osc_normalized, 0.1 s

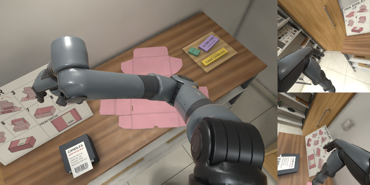R 502 -340 337, 0 0 -100, 100 0 0, 96, tips 17 -13 122, 29 106 123, 6 107 125, -18 107 121. L 458 168 306, 0 0 -100, -100 0 0, 96, tips 17 13 122, 29 -106 123, 6 -107 125, -18 -107 121. Base. Camera 184 -118 858, 14 -46 -88, -98 -17 -7

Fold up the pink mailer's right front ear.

[0.000, 0.000, 0.000, 0.000, 0.000, 0.000, -1.00, 0.000, 0.000, 0.000, 0.000, 0.000, 0.000, 0.000, 0.000, 0.000, 0.000, 0.000, 0.000, -0.003, -0.008, 0.004, 0.000, 0.000, 0.000, -1.00, 0.000, 0.000, 0.000, 0.000, 0.000, 0.000, 0.000, 0.000, 0.000, 0.000, 0.000, 0.000, -0.012, 0.000, -0.002]
